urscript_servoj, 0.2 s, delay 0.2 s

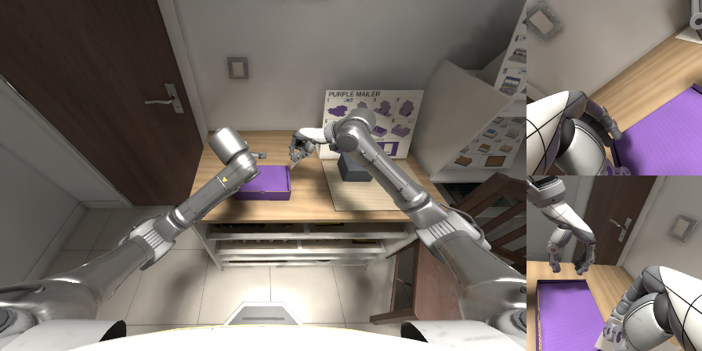R joints 34 38 -27 116 63 -70 11, 616 -112 992, -5 28 -96, 68 71 17, 0, tips 18 46 131, 19 56 133, 7 48 68, -11 47 60. L joints 33 17 -40 116 6 -103 53, 603 72 957, 1 0 -100, -100 -2 -1, 36, tips 14 -25 134, 25 -77 135, 6 -77 135, -11 -77 131. Torso joints 777. Base. Head 0 50. Camera 133 -1 1472, 64 0 -77, 0 -100 0
servoj([0.5865, 0.6660, -0.4628, 2.0194, 1.0945, -1.2300, 0.1901]) # right
rq_move(255) # right
set_thumb([0.018, 0.046, 0.131]) # right
set_index([0.019, 0.056, 0.133]) # right
set_middle([0.007, 0.048, 0.068]) # right
set_ring([-0.011, 0.047, 0.060]) # right
servoj([0.5842, 0.2912, -0.6987, 2.0214, 0.1073, -1.8023, 0.9285]) # left
rq_move(167) # left
set_thumb([0.014, -0.025, 0.134]) # left
set_index([0.025, -0.077, 0.135]) # left
set_middle([0.006, -0.077, 0.135]) # left
set_ring([-0.011, -0.077, 0.131]) # left
set_torso([0.777])
set_base([0.000, 0.000, 0.0000])
set_head([0.0023, 0.8708])

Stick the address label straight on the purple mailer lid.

servoj([0.5879, 0.6318, -0.4401, 1.9303, 1.3999, -1.1644, -0.1574]) # right
set_thumb([0.021, 0.077, 0.113]) # right
set_index([0.025, 0.022, 0.110]) # right
servoj([0.5811, 0.2945, -0.6932, 2.0224, 0.1215, -1.7852, 0.9165]) # left
rq_move(168) # left
set_middle([0.006, -0.076, 0.135]) # left
set_head([0.0048, 0.8697])
